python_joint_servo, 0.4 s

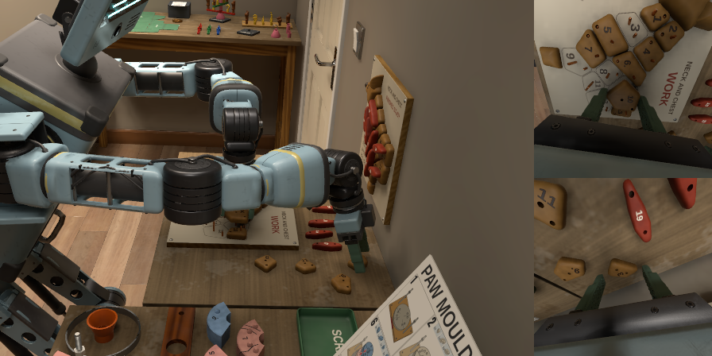R joints 126 21 -101 56 83 -72 55, 733 -212 24, 33 -9 -94, 30 96 1, 65. L joints 126 -2 -90 81 95 -91 -15, 471 -92 52, 0 0 -100, 99 -14 0, 54. Torso joints 352. Camera 465 -1131 695, 6 88 -47, 100 -4 6
right.servo_j([2.193, 0.359, -1.765, 0.975, 1.448, -1.262, 0.960])
right.gripper.move(0.065)
left.servo_j([2.198, -0.039, -1.563, 1.409, 1.656, -1.588, -0.259])
left.gripper.move(0.054)
torso.move(0.352)

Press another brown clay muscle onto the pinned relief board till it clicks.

right.servo_j([2.184, 0.359, -1.765, 0.975, 1.443, -1.254, 0.962])
left.servo_j([2.194, -0.039, -1.566, 1.410, 1.652, -1.586, -0.259])
left.gripper.move(0.044)
